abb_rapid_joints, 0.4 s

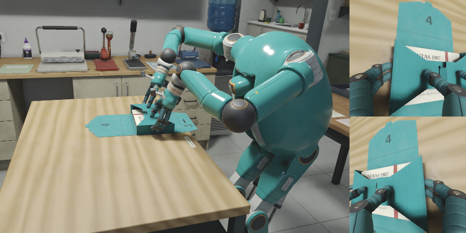R joints 90 81 -75 129 -116 53 -3, 497 -171 887, 45 29 -84, -6 -93 -36, 67, tips 0 -42 146, 12 41 146, -12 42 147. L joints 83 43 -55 115 -125 83 -8, 510 4 884, 40 -28 -87, -7 -96 27, 66, tips 0 42 145, 12 -41 147, -12 -41 147. Torso joints 422. Base. Camera 778 1070 1335, -29 -89 -36, -95 30 4
T_ROB_R: MoveAbsJ [90.3,81.5,-74.7,128.7,-116.0,52.9,-2.7], vmax, fine, tool0;
T_ROB_R: g_MoveTo 67.0;
T_ROB_R: Set_thumb [0.0,-42.4,145.8];
T_ROB_R: Set_index [11.5,41.3,146.4];
T_ROB_R: Set_middle [-11.5,42.2,147.0];
T_ROB_L: MoveAbsJ [83.4,43.2,-55.3,114.8,-125.4,83.3,-7.6], vmax, fine, tool0;
T_ROB_L: g_MoveTo 66.0;
T_ROB_L: Set_thumb [0.0,41.8,145.2];
T_ROB_L: Set_index [11.5,-41.1,146.6];
T_ROB_L: Set_middle [-11.5,-41.4,147.0];
Set_torso [422.1];
Set_base [0.0,0.0,0.0];

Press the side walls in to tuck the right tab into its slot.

T_ROB_R: MoveAbsJ [90.4,80.8,-74.6,128.5,-116.2,53.2,-2.2], vmax, fine, tool0;
T_ROB_R: g_MoveTo 65.9;
T_ROB_R: Set_thumb [0.0,-42.3,145.8];
T_ROB_R: Set_index [11.5,40.5,146.2];
T_ROB_R: Set_middle [-11.5,40.5,147.3];
T_ROB_L: MoveAbsJ [83.3,43.2,-55.3,114.8,-125.4,83.2,-7.6], vmax, fine, tool0;
T_ROB_L: g_MoveTo 64.8;
T_ROB_L: Set_thumb [0.0,41.7,145.2];
T_ROB_L: Set_index [11.5,-41.0,146.7];
T_ROB_L: Set_middle [-11.5,-39.9,147.2];
